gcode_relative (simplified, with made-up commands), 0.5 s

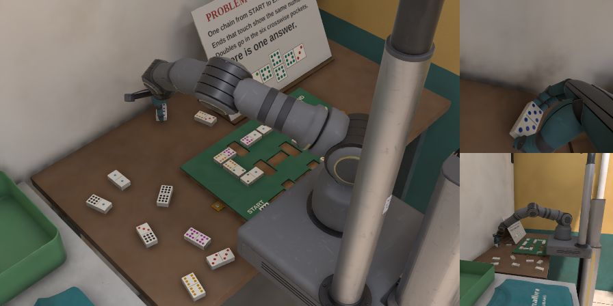R 649 -13 35, 0 0 -100, 77 -64 0, 49, tips 12 9 104, 18 71 106, 3 71 105. Base. Camera -298 670 1017, 51 -50 -70, -70 -71 0

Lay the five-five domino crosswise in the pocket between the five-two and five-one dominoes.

G91 G1 X-107.6 Y-25.1 Z23.1 A0.2 B0.0 C12.1 S34.2
M100 (thumb) 0.0 3.3 -1.3
M100 (index) 0.3 -0.9 0.0
M100 (middle) -0.1 -0.3 0.4
